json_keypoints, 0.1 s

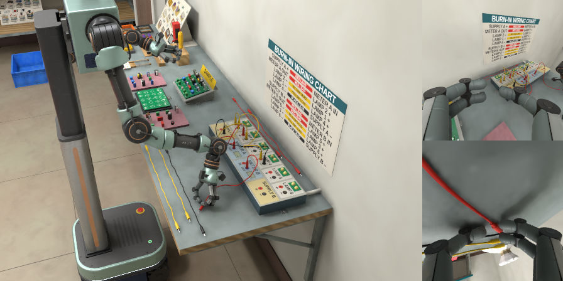R 311 -491 8, -40 -43 -81, 39 -88 27, 18, tips 0 -18 130, 12 17 131, -12 17 130. L 423 147 323, 77 -54 -33, -57 -82 0, 18, tips 0 18 130, 12 -17 130, -12 -17 130. Base. Camera -64 -1645 1197, 27 76 -59, 94 -34 0
{"right": {"points": [359.2, -440.1, 105.0, 303.4, -474.7, 2.8, 318.1, -508.2, 13.2], "thumb": [0.0, -18.1, 129.6], "index": [11.5, 17.4, 130.8], "middle": [-11.5, 16.8, 130.5]}, "left": {"points": [330.1, 212.4, 362.5, 411.9, 131.6, 323.0, 433.8, 162.9, 323.0], "thumb": [0.0, 18.2, 129.7], "index": [11.5, -17.1, 130.4], "middle": [-11.5, -17.1, 130.4]}, "base": [0.0, 0.0, 0.000]}

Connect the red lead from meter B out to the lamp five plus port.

{"right": {"points": [359.4, -439.8, 99.6, 303.9, -474.6, -2.8, 318.7, -508.1, 7.7], "thumb": [0.0, -18.3, 129.8], "index": [11.5, 17.5, 131.0], "middle": [-11.5, 16.7, 131.0]}, "left": {"points": [329.6, 212.9, 362.5, 411.4, 132.1, 323.1, 433.5, 163.6, 323.1], "thumb": [0.0, 18.7, 129.2], "index": [11.5, -17.0, 130.6], "middle": [-11.5, -17.0, 130.7]}, "base": [0.0, 0.0, -0.001]}
